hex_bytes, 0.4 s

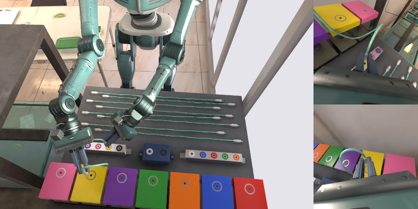R -238 677 186, 29 56 -77, -94 0 -35, 10. L -199 780 318, -69 57 -44, -53 1 85, 10. Base. Camera 881, -1 85 53, 100 1 0

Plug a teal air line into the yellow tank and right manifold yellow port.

78580086980280480EFFF78D807862800800800FFF800800800
